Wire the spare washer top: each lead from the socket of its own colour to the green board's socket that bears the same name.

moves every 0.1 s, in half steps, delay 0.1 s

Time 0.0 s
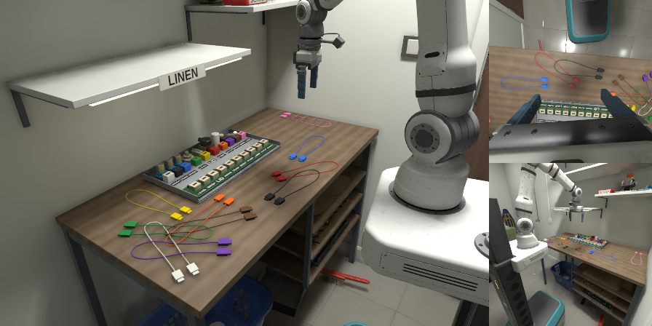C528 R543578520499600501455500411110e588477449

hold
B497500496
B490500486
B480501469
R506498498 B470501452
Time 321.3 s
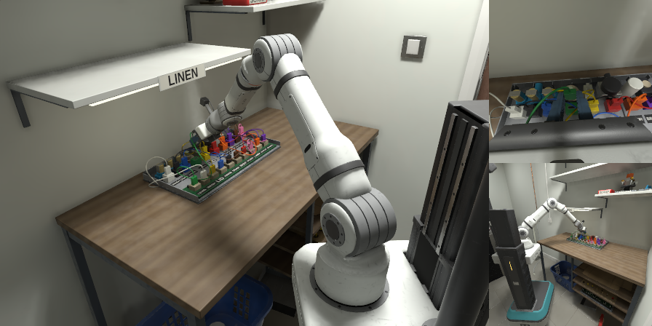C528 R445632553438562548560499580021e514539459

R499526498497500497500
hold
hold
hold
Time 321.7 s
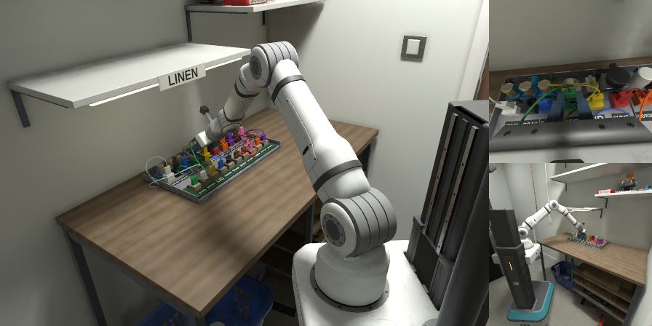C528 R445639553439565546560500580021e513543461

hold
hold
R502494499503500503500
R504490499504500507500
R504492499503500505500
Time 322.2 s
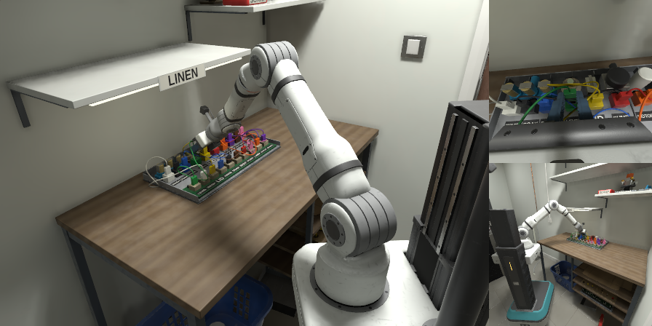C528 R445638552438563547560500580021e513542461

R502498499
hold
hold
R495502505500502500500
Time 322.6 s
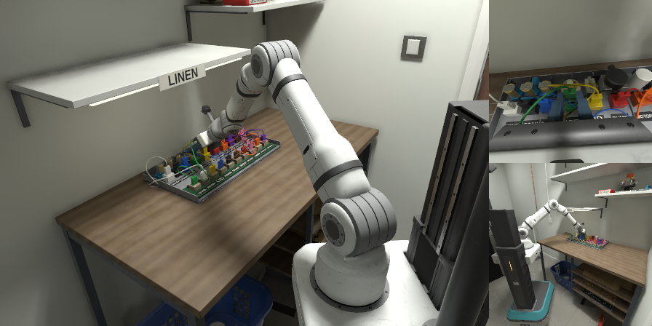C528 R445637552437562547560500580021e514542461

R492506508
R493512506
R499514502
R500514500
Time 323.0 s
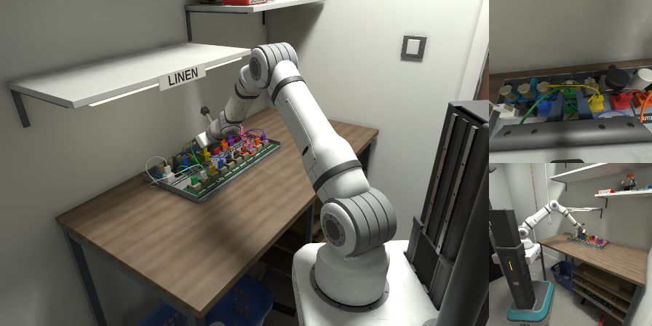C528 R444639554437562548561500579021e513543462

R502514499
R507510494
R511504489
hold
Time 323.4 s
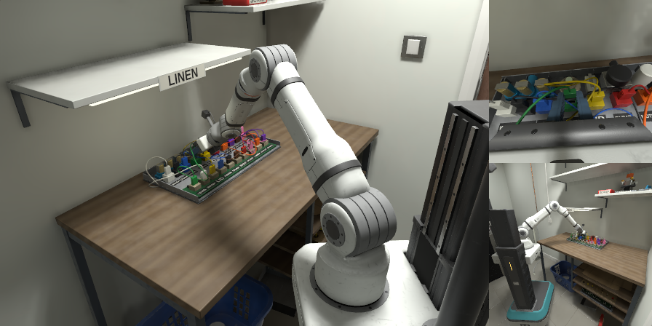C528 R445642553437562548561500579021e513544462

hold
R499500502
hold
hold
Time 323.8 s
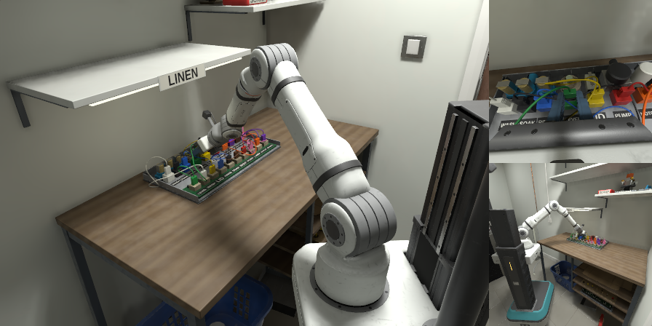C528 R445642552437562548561500579021e513544462

hold
hold
hold
hold
hold
